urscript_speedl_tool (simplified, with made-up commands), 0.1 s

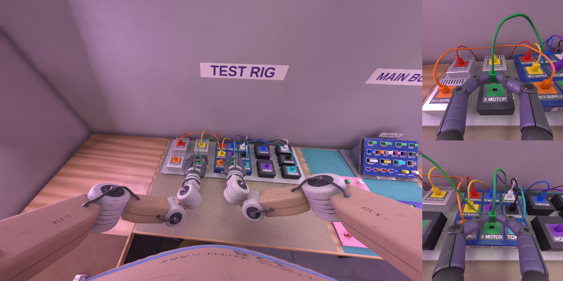R 112 581 395, 11 47 88, 99 -4 -11, 9, tips 0 -13 144, 0 12 146. L -66 581 407, 4 32 95, 100 5 -6, 9, tips 0 14 146, 0 -12 146. Base. Head 0 48. Camera 1490, 0 75 67, 100 0 0

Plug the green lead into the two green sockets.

right: speedl(in_tool([-0.008, 0.002, 0.003, -0.02, 0.02, 0.02]), a=5)
right: rq_move(255)
right: set_thumb([0.000, 0.000, 0.000])
right: set_index([0.000, -0.009, -0.010])
left: speedl(in_tool([-0.009, 0.000, 0.002, 0.00, -0.04, -0.04]), a=5)
left: rq_move(254)
left: set_thumb([0.000, -0.015, -0.015])
left: set_index([0.000, 0.015, -0.025])
set_base([0.000, 0.000, 0.00])
set_head([0.00, 0.00])
